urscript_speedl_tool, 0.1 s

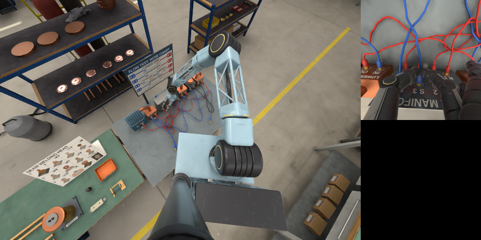R -68 1044 625, -2 100 2, -74 0 -68, 0, tips 0 -14 177, 30 112 166, 0 8 178, -30 113 166. Base. Head 5 68. Camera 1173, 0 92 38, 100 0 0

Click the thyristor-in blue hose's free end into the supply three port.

speedl(in_tool([0.000, 0.000, 0.000, 0.00, 0.00, 0.00]), a=5)
rq_move(230)
set_thumb([0.000, -0.061, 0.010])
set_index([0.000, 0.026, -0.034])
set_middle([0.000, 0.072, 0.010])
set_ring([0.000, 0.043, -0.032])
set_base([0.000, 0.000, 0.00])
set_head([0.00, 0.00])
